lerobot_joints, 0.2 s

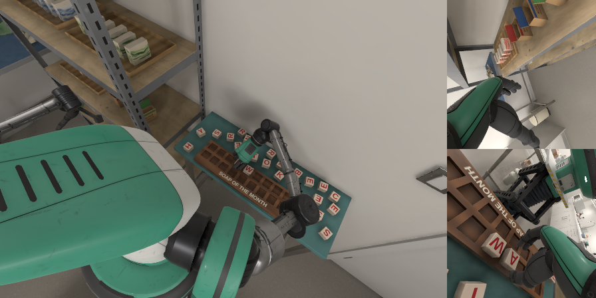R joints 57 38 -55 83 101 -105 -130, 430 -144 59, 9 31 -95, -97 25 -1, 50, tips 15 14 125, 24 79 125, 7 79 126, -10 42 59, -22 40 53. L joints 72 116 -68 135 54 -89 23, 266 546 220, -43 57 -70, -90 -35 27, 96, tips 15 12 123, 21 -106 124, 4 -106 125, -13 -107 122, -28 -104 102. Torso joints 307. Base. Camera -17 -186 879, 50 14 -85, 35 -94 5
{"right_j1.pos": 56.6, "right_j2.pos": 38.4, "right_j3.pos": -55.5, "right_j4.pos": 83.3, "right_j5.pos": 100.7, "right_j6.pos": -105.0, "right_j7.pos": -129.5, "right_grip.pos": 52, "right_thumb_x.pos": 15.0, "right_thumb_y.pos": 13.6, "right_thumb_z.pos": 124.6, "right_index_x.pos": 23.6, "right_index_y.pos": 78.6, "right_index_z.pos": 125.2, "right_middle_x.pos": 6.7, "right_middle_y.pos": 79.1, "right_middle_z.pos": 125.6, "right_ring_x.pos": -9.8, "right_ring_y.pos": 41.6, "right_ring_z.pos": 59.1, "right_little_x.pos": -21.8, "right_little_y.pos": 40.5, "right_little_z.pos": 53.3, "left_j1.pos": 71.6, "left_j2.pos": 115.8, "left_j3.pos": -67.5, "left_j4.pos": 134.8, "left_j5.pos": 54.4, "left_j6.pos": -89.4, "left_j7.pos": 23.3, "left_grip.pos": 100, "left_thumb_x.pos": 15.1, "left_thumb_y.pos": 12.0, "left_thumb_z.pos": 123.1, "left_index_x.pos": 21.1, "left_index_y.pos": -105.7, "left_index_z.pos": 124.2, "left_middle_x.pos": 4.0, "left_middle_y.pos": -106.2, "left_middle_z.pos": 125.3, "left_ring_x.pos": -12.5, "left_ring_y.pos": -106.9, "left_ring_z.pos": 121.5, "left_little_x.pos": -28.1, "left_little_y.pos": -104.4, "left_little_z.pos": 102.2, "t1.pos": 306.9, "forward.pos": 0.0, "left.pos": 0.0, "turn_left.pos": 0.0}

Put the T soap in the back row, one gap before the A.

{"right_j1.pos": 56.8, "right_j2.pos": 39.5, "right_j3.pos": -54.0, "right_j4.pos": 84.1, "right_j5.pos": 101.5, "right_j6.pos": -103.5, "right_j7.pos": -123.3, "right_grip.pos": 55, "right_thumb_x.pos": 15.1, "right_thumb_y.pos": 12.4, "right_thumb_z.pos": 124.6, "right_index_x.pos": 23.6, "right_index_y.pos": 79.8, "right_index_z.pos": 125.2, "right_middle_x.pos": 6.6, "right_middle_y.pos": 80.3, "right_middle_z.pos": 125.6, "right_ring_x.pos": -9.8, "right_ring_y.pos": 40.9, "right_ring_z.pos": 63.4, "right_little_x.pos": -21.2, "right_little_y.pos": 39.9, "right_little_z.pos": 57.0, "left_j1.pos": 71.6, "left_j2.pos": 115.7, "left_j3.pos": -67.5, "left_j4.pos": 134.8, "left_j5.pos": 54.4, "left_j6.pos": -89.5, "left_j7.pos": 23.4, "left_grip.pos": 100, "left_thumb_x.pos": 15.1, "left_thumb_y.pos": 12.0, "left_thumb_z.pos": 123.1, "left_index_x.pos": 21.1, "left_index_y.pos": -105.7, "left_index_z.pos": 124.2, "left_middle_x.pos": 4.0, "left_middle_y.pos": -106.2, "left_middle_z.pos": 125.3, "left_ring_x.pos": -12.5, "left_ring_y.pos": -106.9, "left_ring_z.pos": 121.5, "left_little_x.pos": -28.1, "left_little_y.pos": -104.4, "left_little_z.pos": 102.2, "t1.pos": 306.9, "forward.pos": 0.0, "left.pos": 0.0, "turn_left.pos": 0.0}
